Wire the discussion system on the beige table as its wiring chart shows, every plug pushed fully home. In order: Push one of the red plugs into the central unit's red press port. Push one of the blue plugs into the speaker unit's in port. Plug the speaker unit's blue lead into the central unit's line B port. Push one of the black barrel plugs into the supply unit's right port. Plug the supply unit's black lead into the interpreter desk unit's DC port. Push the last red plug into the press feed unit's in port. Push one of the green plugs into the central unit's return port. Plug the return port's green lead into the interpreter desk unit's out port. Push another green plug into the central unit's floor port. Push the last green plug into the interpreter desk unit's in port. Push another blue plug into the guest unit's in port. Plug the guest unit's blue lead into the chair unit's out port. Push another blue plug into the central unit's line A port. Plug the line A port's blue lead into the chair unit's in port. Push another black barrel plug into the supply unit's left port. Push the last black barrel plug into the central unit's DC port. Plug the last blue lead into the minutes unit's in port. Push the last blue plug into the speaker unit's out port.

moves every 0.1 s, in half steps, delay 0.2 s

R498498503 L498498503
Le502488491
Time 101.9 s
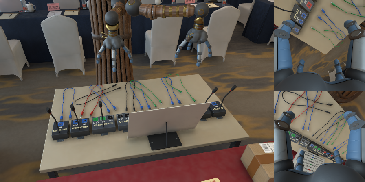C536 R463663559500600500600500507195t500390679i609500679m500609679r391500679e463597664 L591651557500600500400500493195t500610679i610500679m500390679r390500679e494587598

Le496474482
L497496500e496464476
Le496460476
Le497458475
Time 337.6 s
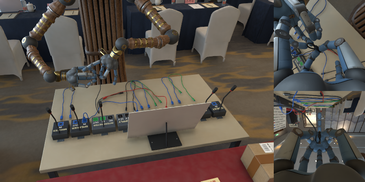C536 R428691556597512520494430571037t500471679i529500679m500528679r470500679e297661623 L436694558444582489480500598004t500511661i621500676m499488661r384500676e563646621

R516496505500500500500r501500500e506502492
Rr501501500
R500498503
Rt500503500i497500500m500497500r503500500
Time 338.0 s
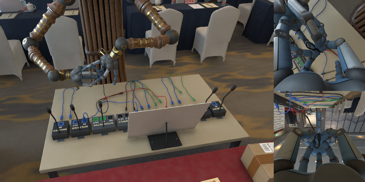C536 R433690557597512520494430571037t500471679i529500679m500528679r471500679e298661622 L436694558444582489480500598004t500511661i621500676m499488661r384500676e563646621

Rt500505500i495500500m500495500r505500500
R502498501t500505500i495500500m500495500r505500500
Rt500506500i495500500m500495500r505500500
Rt500506500i495500500m500495500r505500500
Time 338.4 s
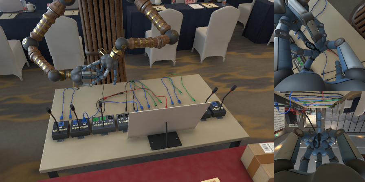C536 R432690557597512520494430571033t500473679i527500679m500526679r474500679e298661622 L436694558444582489480500598004t500511661i621500676m499488661r384500676e563646621

Rt500507499i495500500m500495500r505500500
Rt500502499i494500500m500494500r505500500
Rt500501498i494500499m500494499r506500499
Ri494500499m500493499r506500499
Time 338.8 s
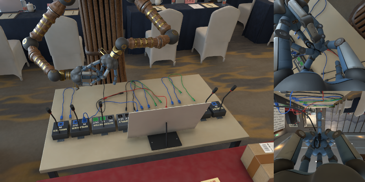C536 R432690557597512520494430571024t500477681i520500679m500521680r480500679e298661622 L436693558444582489480500598004t500512661i621500676m499488661r384500676e563646621

Ri493501499m500492499r507500499
Ri492501499m501492499r506500499
Ri491501498m501496498r502500499
Ri490502497
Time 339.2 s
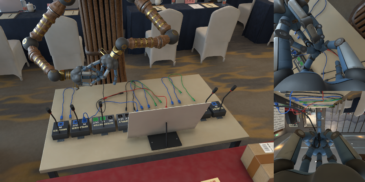C536 R432690557597512520494430571021t500476679i518499681m499517681r483500680e298661622 L436694558444582489480500598004t500511661i621500676m499488661r384500676e563646621

Ri489502497
Ri488502498
Ri487502499
Ri486502497
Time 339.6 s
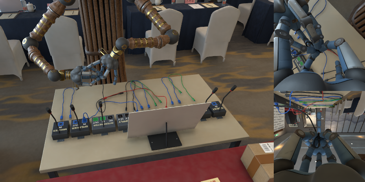C536 R432690557597512520494430571020t500477679i516498683m498517681r482500681e298661622 L436693558444582489480500598004t500511661i621500676m499488661r384500676e563646621

Rt500511494i476502484m502481489r520500489
Rt500521488i461502469m502466477r535500477
Rt500526483i452503456m502457466r545500465
Rt500519487i453505458
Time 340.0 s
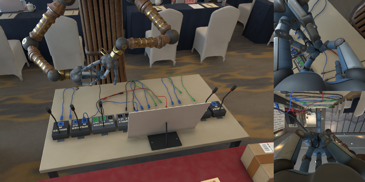C536 R432690557597512520494430571010t500484675i511496683m498514679r482499680e298661622 L436693558444582489480500598004t500511661i621500676m499487661r384500676e563645621

hold
Ri454506460 Lt500488491m501520484
Lt500496497m500508495
Lt500501500m500501500
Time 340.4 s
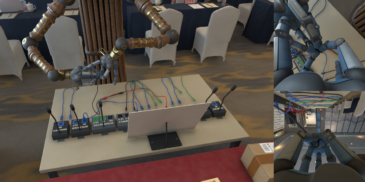C536 R432690557597512520494430571004t500488673i511494681m499512678r484498679e298660622 L436693558444582489480500598004t500511661i621500676m499487661r384500676e563645621

Lm500500499
Lt500502500m500499499
Lt500503501m500499499
Lt500504501m500498499
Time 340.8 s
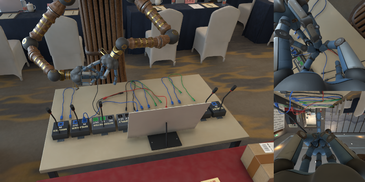C536 R432690557597512520494430571004t500488673i510495681m500512678r485498679e298661622 L436693558444582489480500598007t500512660i621500676m499485663r384500676e563645621

Lt500505502
L498496506t500507502i502500499m500498499r498500499
Rt500517488i455505461m498460467r541501467 L505484509t500511504i513500492m501495501r486500492
R505500504502502501500 L513470516t500511504i514500491r480500488
